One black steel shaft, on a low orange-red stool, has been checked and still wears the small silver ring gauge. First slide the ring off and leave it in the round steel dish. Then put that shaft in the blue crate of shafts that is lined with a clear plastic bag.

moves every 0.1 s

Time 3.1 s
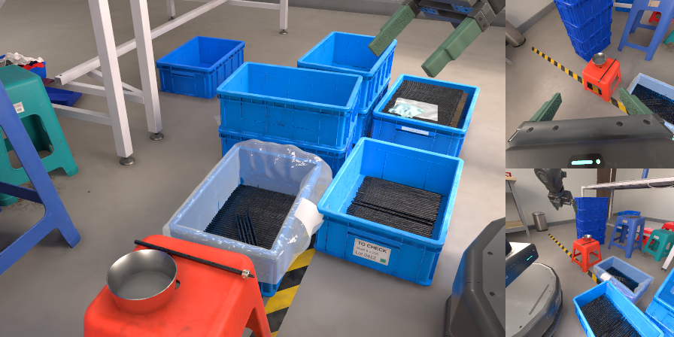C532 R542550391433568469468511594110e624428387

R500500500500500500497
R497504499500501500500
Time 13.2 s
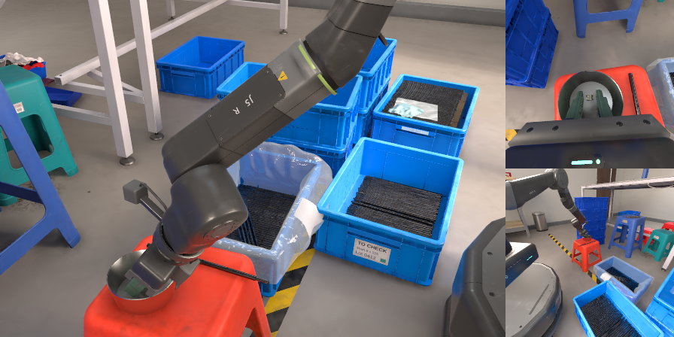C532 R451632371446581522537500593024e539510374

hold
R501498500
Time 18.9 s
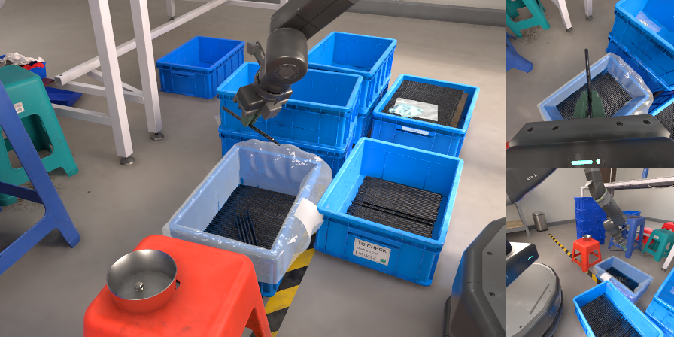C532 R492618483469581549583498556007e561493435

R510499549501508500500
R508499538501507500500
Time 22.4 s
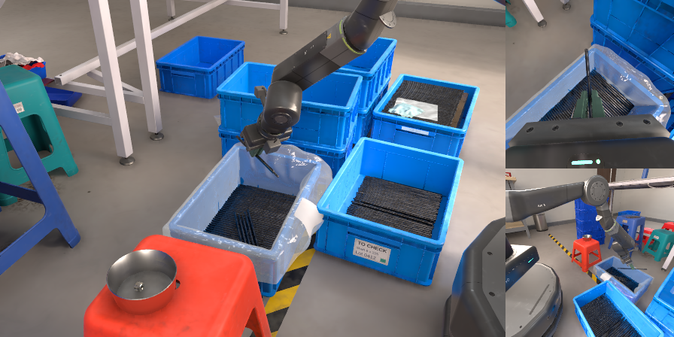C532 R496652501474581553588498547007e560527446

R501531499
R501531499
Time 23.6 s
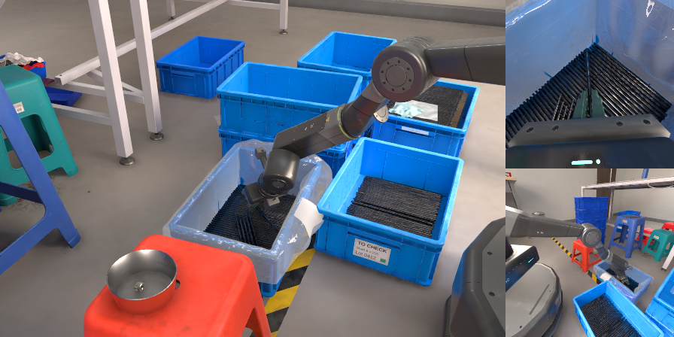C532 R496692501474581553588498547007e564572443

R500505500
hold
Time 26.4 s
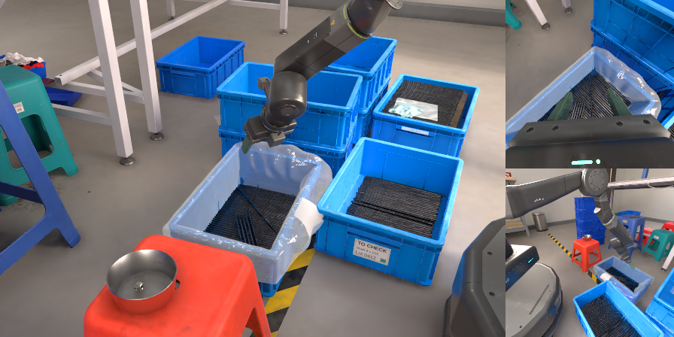C532 R498644498473581553588498547065e560518444

hold
hold
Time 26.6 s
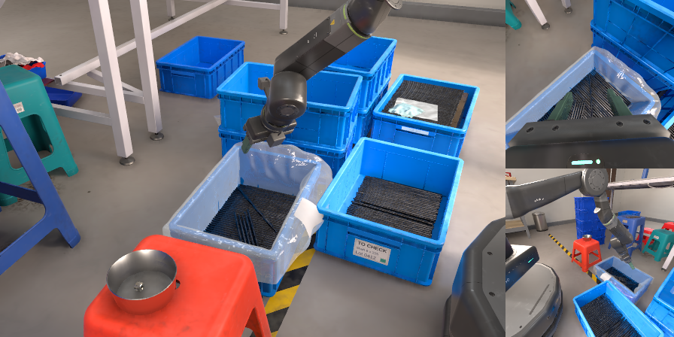C532 R498644498473581553588498547065e560518444

hold
hold
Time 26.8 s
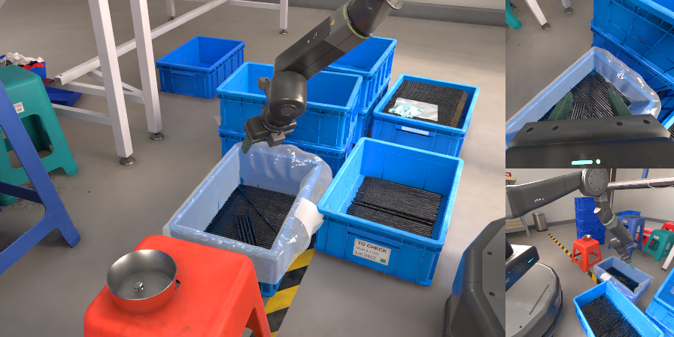C532 R498644498473581553588498547065e560518444

hold
hold
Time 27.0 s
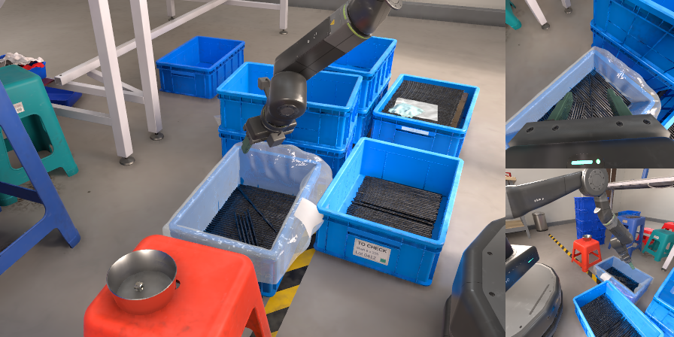C532 R497644498473581553588498547065e560518444

done
